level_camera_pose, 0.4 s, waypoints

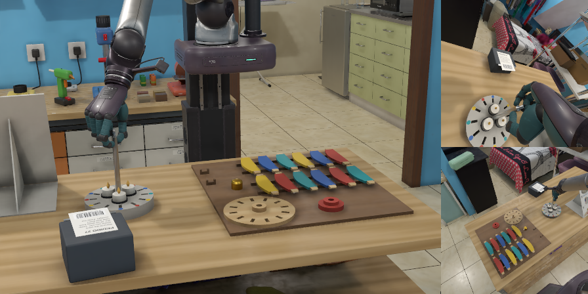R -247 415 1325, 0 100 0, -39 0 -92, 5, tips 19 33 106, 19 62 108, 7 45 69, -10 41 62, -22 41 56. Base. Camera 561, -1 30 95, 100 3 0
R438604581500600500461500408005t500500500i500500500m500500500r500500500l500500500 B500500500

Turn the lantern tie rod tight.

R438604581500600500461500408001t491507499i507492499m500500499
